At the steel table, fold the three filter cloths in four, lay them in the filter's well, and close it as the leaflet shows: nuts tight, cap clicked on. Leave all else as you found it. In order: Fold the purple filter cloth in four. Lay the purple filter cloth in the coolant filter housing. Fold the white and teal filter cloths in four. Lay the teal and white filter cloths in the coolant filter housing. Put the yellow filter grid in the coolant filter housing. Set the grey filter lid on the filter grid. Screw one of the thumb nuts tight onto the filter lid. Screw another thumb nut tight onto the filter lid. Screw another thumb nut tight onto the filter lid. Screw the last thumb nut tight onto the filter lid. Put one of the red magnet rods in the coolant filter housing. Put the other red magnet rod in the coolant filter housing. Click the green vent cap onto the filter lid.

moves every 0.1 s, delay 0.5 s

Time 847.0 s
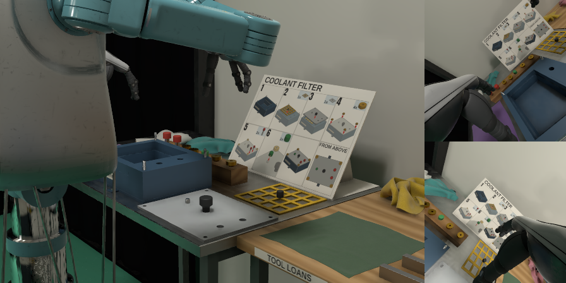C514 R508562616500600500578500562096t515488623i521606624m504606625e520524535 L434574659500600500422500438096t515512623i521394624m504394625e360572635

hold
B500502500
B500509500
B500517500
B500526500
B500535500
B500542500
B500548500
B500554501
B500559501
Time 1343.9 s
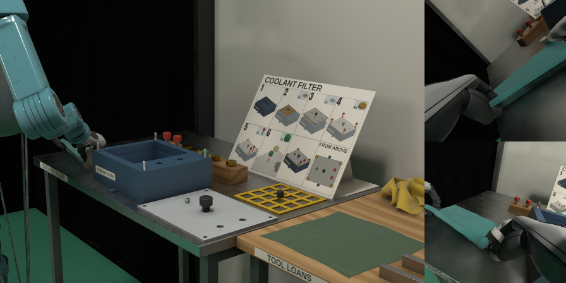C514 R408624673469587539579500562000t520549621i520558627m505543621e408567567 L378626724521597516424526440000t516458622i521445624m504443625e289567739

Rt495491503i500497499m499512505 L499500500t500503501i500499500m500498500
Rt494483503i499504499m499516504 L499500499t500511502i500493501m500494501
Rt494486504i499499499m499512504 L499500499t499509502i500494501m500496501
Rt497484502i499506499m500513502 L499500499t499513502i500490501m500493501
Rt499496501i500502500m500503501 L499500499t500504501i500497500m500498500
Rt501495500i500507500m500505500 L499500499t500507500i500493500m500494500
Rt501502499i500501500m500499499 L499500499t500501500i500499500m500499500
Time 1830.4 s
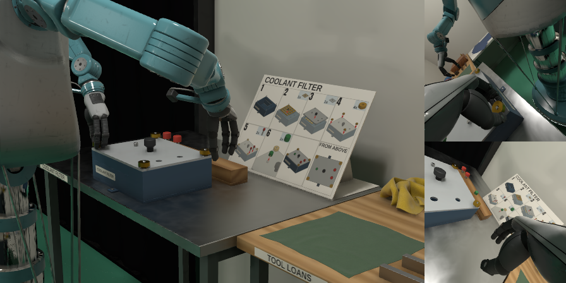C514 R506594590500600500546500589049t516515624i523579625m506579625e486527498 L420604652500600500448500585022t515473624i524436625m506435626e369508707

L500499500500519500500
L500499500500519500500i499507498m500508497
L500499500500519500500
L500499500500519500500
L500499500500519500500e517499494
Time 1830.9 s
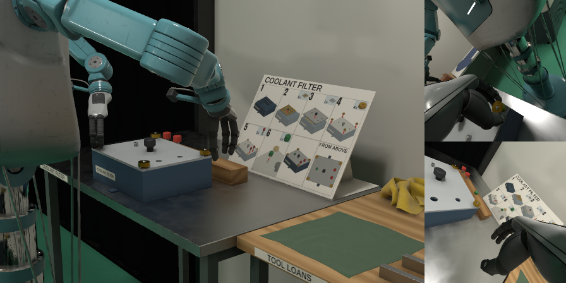C514 R506594590500600500546500589049t516515624i523579625m506579625e486528498 L420604652500600500482500598022t515472624i524436625m506435625e367517707

L500499500500519500500
L500499500501519500500
L500499500500519500500
L500499500500519500500
L500499500500519500500
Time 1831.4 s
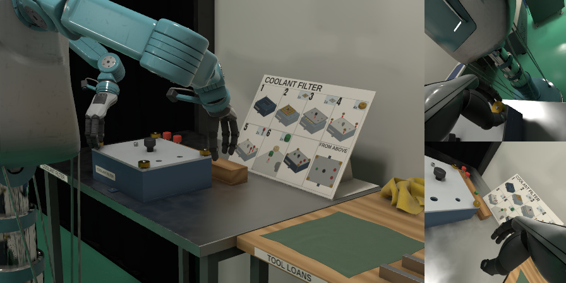C514 R506594590500600500546500589049t516515624i523579625m506579625e486528498 L420604653500600500518500598022t515472624i524436625m507435625e374520705

L500499500501519500500e517498492
L500499500501519500500
L500499500500519500500
L500499500500519500500
L500499500500519500500
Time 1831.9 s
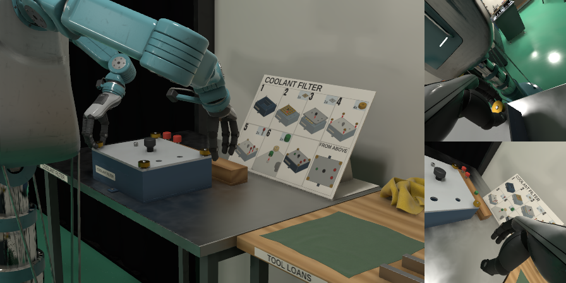C514 R506594590500600500546500589049t516515624i523579625m506579625e486528498 L420604653500600500548500588022t515472624i524436625m507435625e382520701

L500499500500519501500e516496490
L500499499500519501500
L500499499501519500500
L500499500501519499500t499485496m500508498
L500499500500519500500t499483495i498509497m500509497
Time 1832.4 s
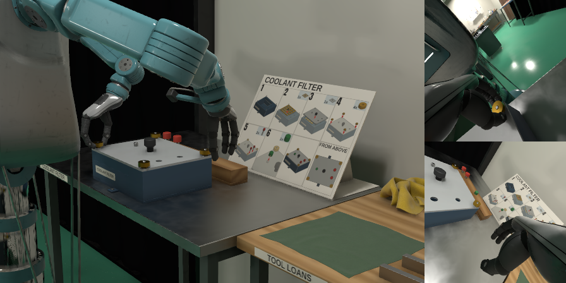C514 R506594590500600500546500589049t516515624i523579625m506579625e486528498 L420604653500600500578500563022t515473624i524436625m507435625e390520697

L500499500500519500500t499486496i498507498m500507498
L500499499500519500500
L500499499500519500500t499487496i499506498e511495491
L500499499500519500500t499486496i499507498
L500499499500519500500e504505495
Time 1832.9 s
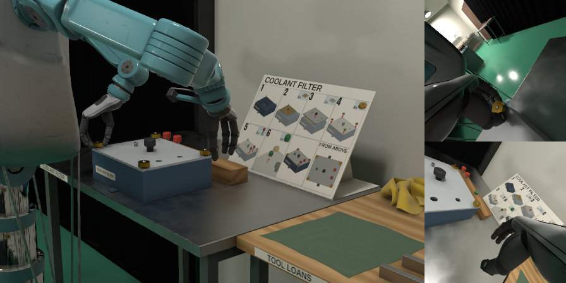C514 R506594590500600500546500589049t516515624i523579625m506579625e486528498 L420604653500600500595500532022t515473624i524436625m507435626e397519692

L500499499500519500500t500485496m499508497e501511497
L500500499500519500500t500483495i499509497m499509496e500511497
L500499499500519500500t500481494m499510496
L500499499500519500500i498509497
L500499499500519500500i498509497
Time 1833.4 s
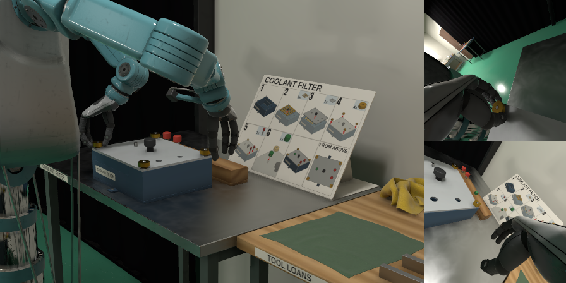C514 R506594590500600500546500589049t516515624i523579625m506579625e486528498 L420604653500600500600500497022t515473624i524436625m507435626e402518688

L500499499500519500500t500480494
L500499499500515499500
L500499499500508499500
L500499499500502500500t500483495m500509497
hold
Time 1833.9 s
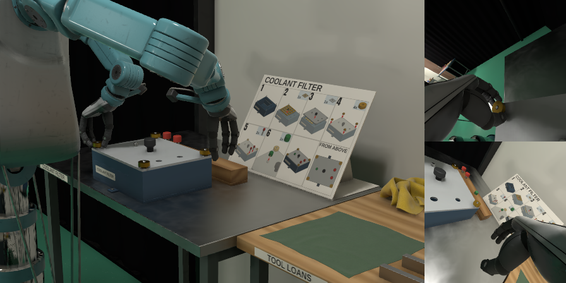C514 R506594590500600500546500589049t516515624i523579625m506579625e486528498 L421604653500600500593500463021t515472624i524436625m506435626e404522686

Li498509498
Lt500491498i499505499m500505498
Lt500499500i500501500m500501500
Lt500501500i500499500m500499500
Lt500501500i500499500m500499500
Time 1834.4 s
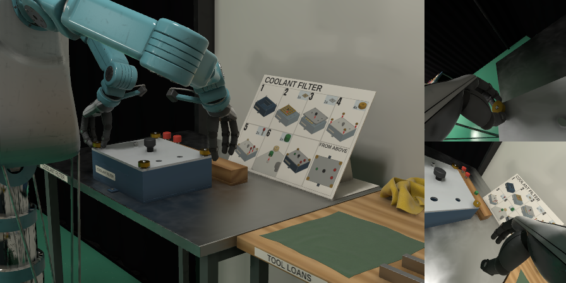C514 R506594590500600500546500589049t516515624i523579625m506579625e486528498 L421604653500600500585500447021t515472624i524436625m506435626e405521684

Lt500502499i500498499m500498499
Lt500502499i500498499m500498499
Lt500508500i500492499m500491499
Lt500509501i499488500m500490500
Li499491501
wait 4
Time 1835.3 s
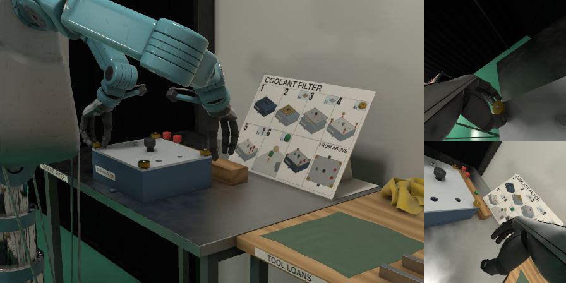C514 R506594590500600500546500589049t516515624i523579625m506579625e486528498 L421604652500600500585500447030t515476624i524431625m506430625e405521684

Le505491497
Le509484494
Le508485494
L499500500
L498500500500494500500
L499500500500481500500
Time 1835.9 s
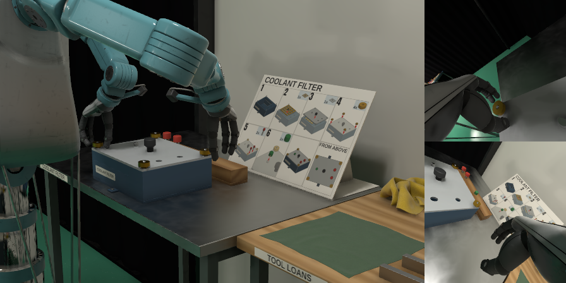C514 R506594590500600500546500589049t516515624i523579625m506579625e486528498 L421604652500600500585500447046t515484625i523422626m506423626e405521684

L500500500500471500500
L500500500500468500500e489504511
L500500500500467500500
L500499500500467500500
L500500500499467500500
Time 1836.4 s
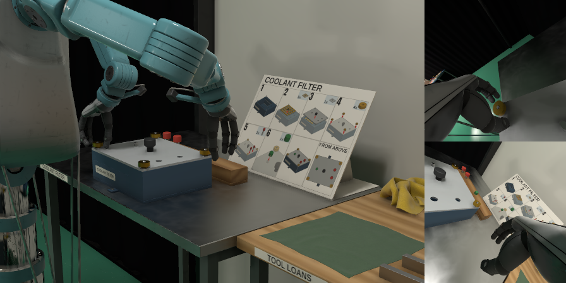C514 R506594590500600500546500589049t516515624i523579625m506579625e486528498 L420604652500600500587500450046t515484625i523422626m506423626e408516683

L500500501499467500500e484502514
L500500500500467500500
L500500500500468500500
L500500500500468500500
L500500500500468500500e478500514
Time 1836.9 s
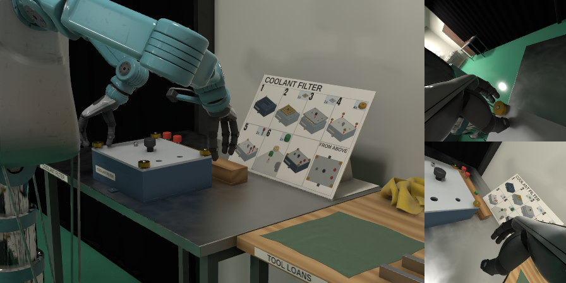C514 R506594590500600500546500589049t516515624i523579625m506579625e486528498 L420604652500600500599500512046t515484625i523422626m506423626e401519689

L500500500500467500500
L500500500500467500500
L499500500499468500500e474499513
L500500501499468499500
L500500501500467499500
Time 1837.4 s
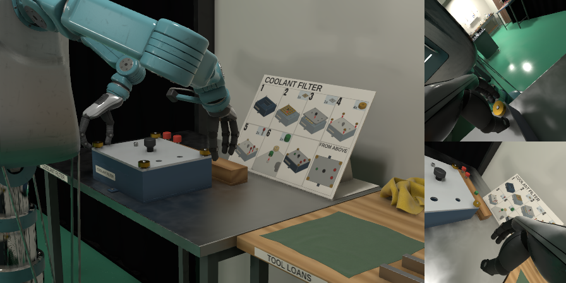C514 R506594590500600500546500589049t516515624i523579625m506579625e486528498 L420604652500600501575500567046t515484625i523422626m506423626e391520696

L500500500500467500500
L500500500500468500500e477494508
L500500500500468500500
L500500500500467500500
L500500500500467500500e487486505
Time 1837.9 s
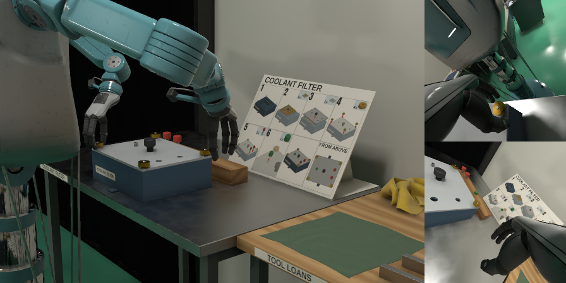C514 R506594590500600500546500589049t516515624i523579625m506579625e486528498 L420604652500600500523500597046t515484625i523422626m506423626e378520703

L500500500500469499500
L500499499499473500500
L499499498499476500500
L499500498499475500500
L499500500500471500500
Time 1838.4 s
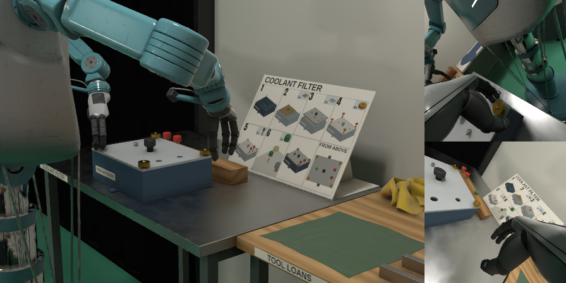C514 R506594590500600500546500589049t516515624i523579625m506579625e486528498 L420604653499600501463499593046t515484625i523422626m506423626e366517707

L500500502501468500500
L501500502501466500500
L501500502500466499500
L501500501500466499500
L501500501501467499500
